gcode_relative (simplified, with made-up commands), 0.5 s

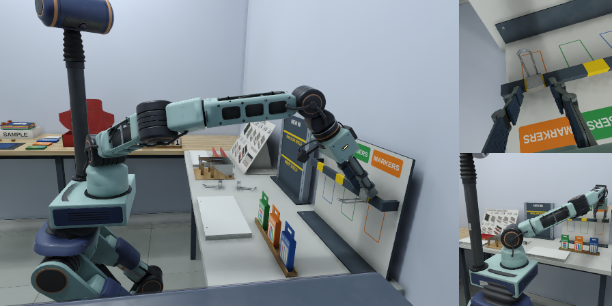R 727 -355 242, 66 0 -75, 0 100 0, 52. Base. Camera 233 -978 505, 20 94 -26, 98 -20 5

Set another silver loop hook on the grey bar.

G91 G1 X-23.4 Y54.9 Z4.1 A-7.0 B5.4 C9.8 S52.2
